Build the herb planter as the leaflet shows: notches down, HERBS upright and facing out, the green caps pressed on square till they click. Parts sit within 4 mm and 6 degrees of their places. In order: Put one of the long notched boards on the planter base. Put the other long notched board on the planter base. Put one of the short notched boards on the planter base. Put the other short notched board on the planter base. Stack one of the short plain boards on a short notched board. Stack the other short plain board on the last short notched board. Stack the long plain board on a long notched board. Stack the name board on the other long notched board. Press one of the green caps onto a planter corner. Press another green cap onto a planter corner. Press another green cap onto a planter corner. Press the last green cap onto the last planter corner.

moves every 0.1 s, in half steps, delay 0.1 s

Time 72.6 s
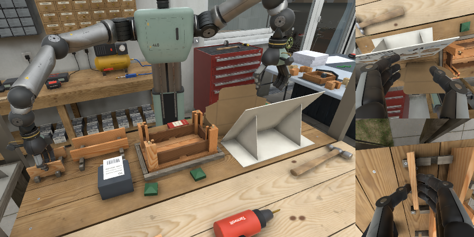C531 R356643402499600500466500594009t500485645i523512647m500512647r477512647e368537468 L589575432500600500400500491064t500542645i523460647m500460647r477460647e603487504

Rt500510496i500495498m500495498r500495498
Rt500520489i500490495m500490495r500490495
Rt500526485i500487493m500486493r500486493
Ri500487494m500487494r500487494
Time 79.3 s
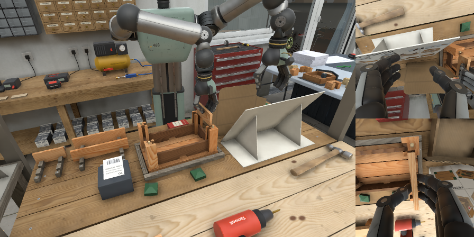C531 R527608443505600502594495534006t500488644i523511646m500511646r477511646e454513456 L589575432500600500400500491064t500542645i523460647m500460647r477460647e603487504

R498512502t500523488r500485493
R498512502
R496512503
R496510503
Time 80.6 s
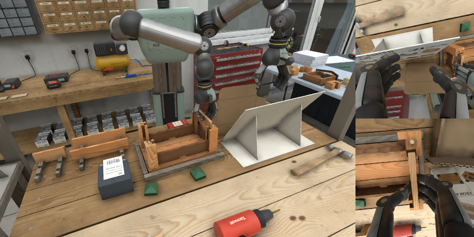C531 R527619443505600502594495534006t500487644i523511646m500511646r477511646e456519455 L589575432500600500400500491064t500542645i523460647m500460647r477460647e603487504

R498518500
R496510501
hold
R498502502
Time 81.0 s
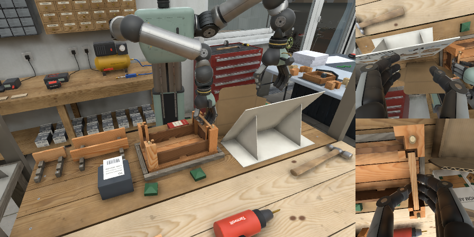C531 R527623443506600502594494534006t500487644i523511646m500511646r477511646e456521455 L589575432500600500400500491064t500542645i523460647m500460647r477460647e603486504

hold
hold
Rt500518492i500489496m500490496r500489495
R496498503t500506498i500496499m500496499r500496499
Rt500499500i500501500m500501500r500501500
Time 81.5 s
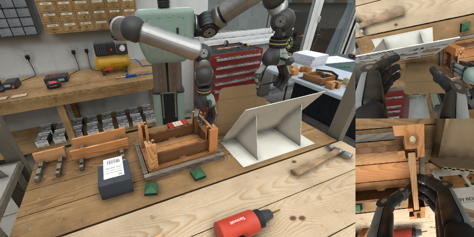C531 R527622443506600502594494534007t500487645i523512647m500511647r477511646e456521455 L589575432500600500400500491064t500542645i523460647m500460647r477460647e603486504

hold
Rr500501500
R498498500t500500499i500501499m500501499
R498488500t500498500i500503500m500503500r500503500
R496470503t500494500i500507500m500507500r500507500
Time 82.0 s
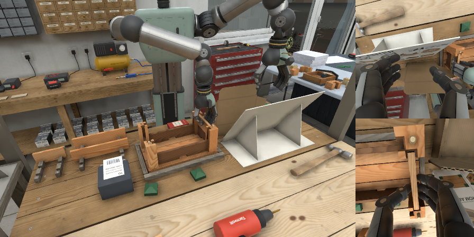C531 R527622443506600502594494534011t500485645i523513646m500513646r477513647e456520455 L589575432500600500400500491064t500542645i523460647m500460647r477460647e603486504

R488444502500498500500t500493500i500506500m500506500
R474430501500494500500t500495500i500504500m500504500r500504500
R434448495498484500500t500498500
R390476490500474502500e405462483
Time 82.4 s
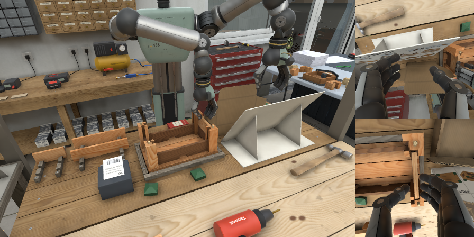C531 R523610443506600502592494538022t500479645i523519646m500519646r477519647e447512453 L589575432500600500400500491064t500542645i523460647m500460647r477460647e603486504

R368494486500470502500e391468486
R365500487500468502500e388474493
R367502489500468502500e390480500
R369502488500470502500e391480508
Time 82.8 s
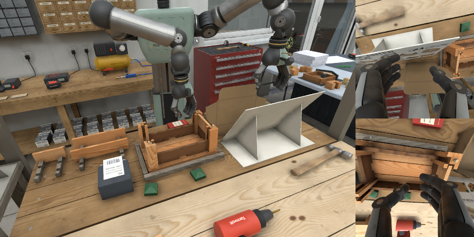C531 R496608439504600503582495558022t500479645i523519646m500519646r477519647e422506452 L589575432500600500400500491064t500542645i523460647m500460647r477460647e603487504

R369500488498470502500
R367502489498468502500
R367502489500468502500
R367502487500468500500e401488537
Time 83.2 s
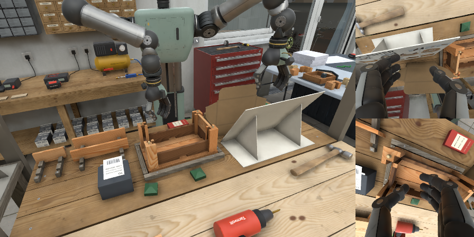C531 R467608436503600503566496575022t500479645i523519646m500519646r477519647e398504456 L589575432500600500400500491064t500542645i523460647m500460647r477460647e603487504

R367504487500468500500e407488542
R369506488498468502500e405506544
R369512488498468502500e407522546
R367518489498470502500
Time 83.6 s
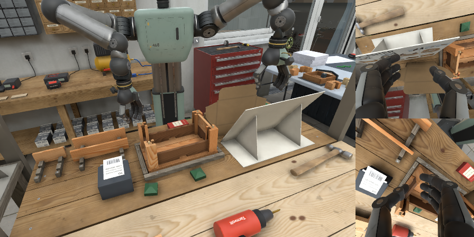C531 R439609433502600502546497589022t500479645i523519646m500519646r477519647e377505466 L589575432500600500400500491064t500542645i523460647m500460647r477460647e603487504

R369522488498470500500e421532551
R371524488498468500500e431538549
R369528490498468502500e441528549
R369528488498468502500e449530547
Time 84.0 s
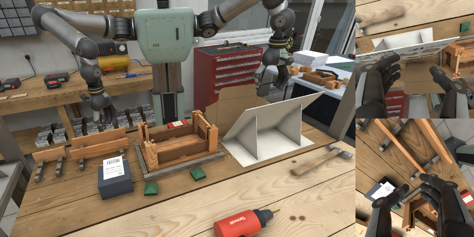C531 R410614430501600502524498597022t500479645i523519646m500519646r477519647e361512478 L589575432500600500400500491064t500542645i523460647m500460647r477460647e603487504

R371526488498468500500e456534544
R373528490498468500500e463530540
R371528490498468500500e472532532
R371528490498470500500
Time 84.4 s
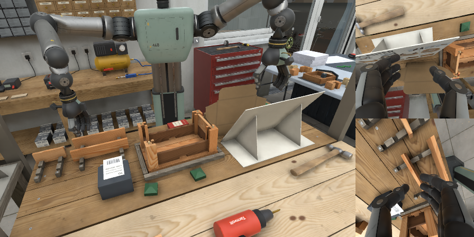C531 R382620427501600502501498600022t500479645i523519646m500519646r477519647e351519488 L589575432500600500400500491064t500542645i523460647m500460647r477460647e603487504

R373526488496470501500e482526522
R377526489496468503500e492520510
R390524490498472502500e496522501
R408518490498476500500e504520491
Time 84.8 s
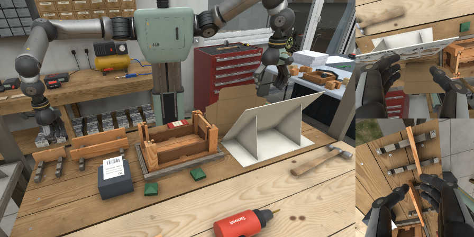C531 R354625424500600501478499598022t500479645i523519646m500519646r477519647e349525491 L589575432500600500400500491064t500542645i523460647m500460647r477460647e603487504

R434514495498482500500
R456508497498488502500
R477504499498494502500
R490502500
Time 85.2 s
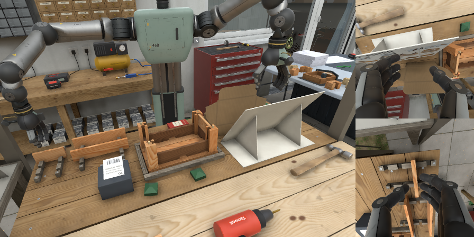C531 R341628423500600501467500594022t500479645i523519646m500519646r477519647e349526490 L589575432500600500400500491064t500542645i523460647m500460647r477460647e603487504

hold
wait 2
R500500502
hold
hold
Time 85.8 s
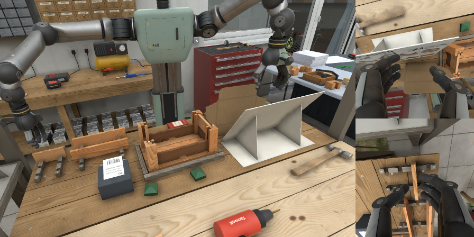C531 R340628422500600500467500594022t500479645i523519646m500519646r477519647e349526490 L589575432500600500400500491064t500542645i523460647m500460647r477460647e603487504

hold
hold
hold
hold
R505500503
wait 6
R507508505
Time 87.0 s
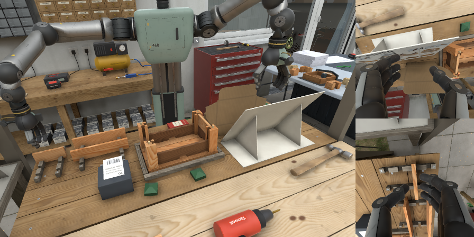C531 R340628422500600500467500594022t500479645i523519646m500519646r477519647e349526490 L589575432500600500400500491064t500542645i523460647m500460647r477460647e603487504

R514518507
R520530510e498522500
R525540511498498500500e496524503
R520548510
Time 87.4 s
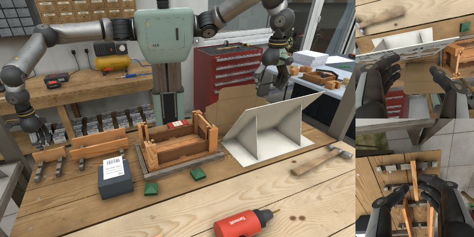C531 R344634424500600500466500594022t500479645i523519646m500519646r477519647e349530491 L589575432500600500400500491064t500542645i523460647m500460647r477460647e603487504

R511544506
R507536503
R504526501t500501500i500499500m500499500r500498500
R500516502t500502500
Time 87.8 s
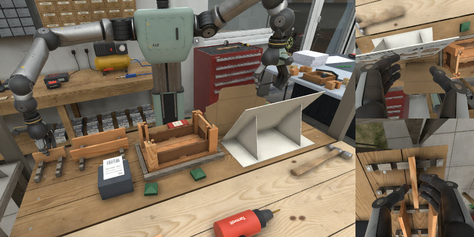C531 R346642424500600500466500594022t500479645i523519646m500519646r477519647e350533489 L589575432500600500400500491064t500542645i523460647m500460647r477460647e603487504

R498508502t500506498i500497499m500497499r500496499
R501504504t500502500i500498500m500498500r500499500
Rt500504499r500497499
Rt500499501i500500501m500500501r500501500
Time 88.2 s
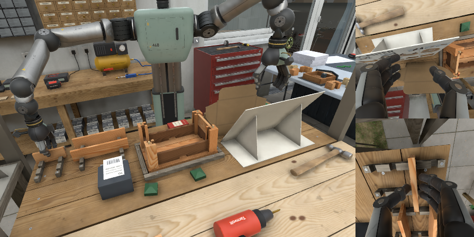C531 R346643424500600500466500594016t500483644i523517646m500517646r477516646e350533489 L589575432500600500400500491064t500542645i523460647m500460647r477460647e603487504

R500500502t500502500i500499500m500499500r500498500
Rt500509496i500495498m500495498r500495498
Rt500501500i500497500m500497500r500498500
Rt500502501i500496500m500496500r500496500
Rt500496502i500502501r500502501
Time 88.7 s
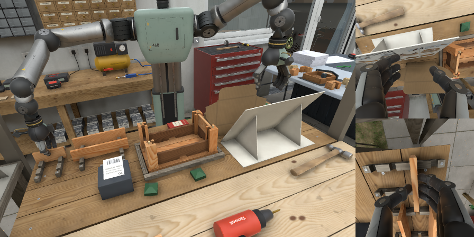C531 R345643424500600500466500594011t500485644i523514646m500514646r477514646e350533489 L589575432500600500400500491064t500542645i523460647m500460647r477460647e603487504

Rm500496500
Rm500496500
Rm500496500
Rt500505498i500497499m500498499r500497499
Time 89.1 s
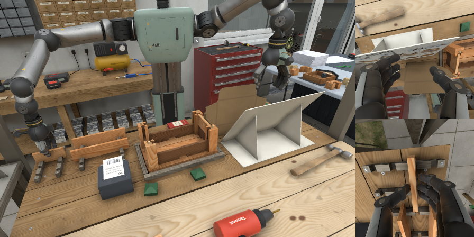C531 R345643424500600500466500594010t500483645i523516647m500511647r477516647e350533489 L589575432500600500400500491064t500542645i523460647m500460647r477460647e603487504

Rt500515494i500492497m500494497r500492497
Rt500523489i500487495m500490495r500487495
Rt500523489i500488496m500487494r500488496
Rm500485493
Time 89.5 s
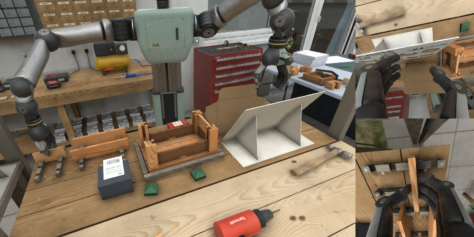C531 R345643424500600500466500594006t500487643i523512645m500511646r477512645e350533489 L589575432500600500400500491064t500542645i523460647m500460647r477460647e603487504

Rm500484493
Rr500488495
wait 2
R502492502505500503500
R502478500509500504500
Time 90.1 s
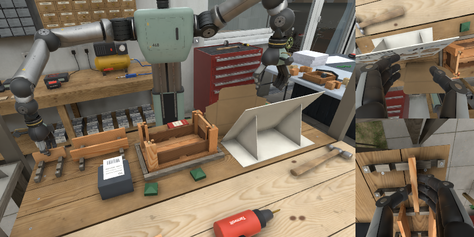C531 R345643425499600501466498594006t500488643i523512645m500511646r477511645e350533488 L589575432500600500400500491064t500542645i523460647m500460647r477460647e603487504

R502456500507500503500
R502436502504500501500
R503414505
R513404503502504500500
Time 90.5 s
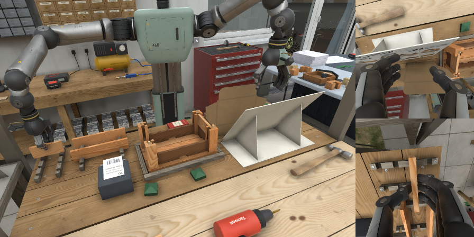C531 R346629424498600505466495594006t500488643i523512645m500511646r477511645e350528489 L589575432500600500400500491064t500542645i523460647m500460647r477460647e603487504

R541418502502518500500
R576438501502530500500
R598458498500536500500e511474485
R605470496500540500500e518468478
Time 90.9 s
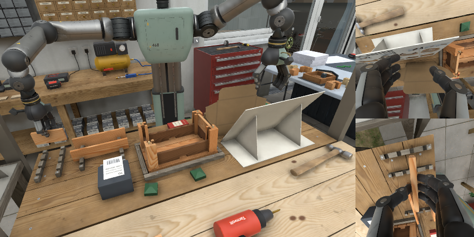C531 R359615424499600505484495599006t500488643i523512645m500511646r477511645e350523490 L589575432500600500400500491064t500542645i523460647m500460647r477460647e603486504

R608476498502540500500e523472471
R608476500502542500500t500520490i500489495e526474468
R606474500500542500500e530472465
R606476500500542498500e533470464
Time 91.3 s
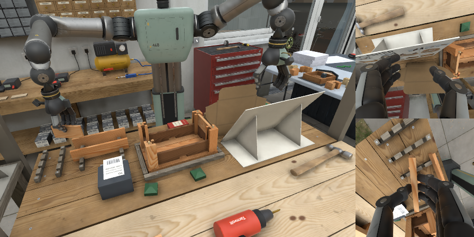C531 R383609423500600505515495599006t500487643i523511645m500511646r477511645e354517484 L589575432500600500400500491064t500542645i523460647m500460647r477460647e603487504

R606476498500542498500e537472462
R608476498500542498500e540478459
R606476498500542498500e548470457
R604476499502542500500e549470459
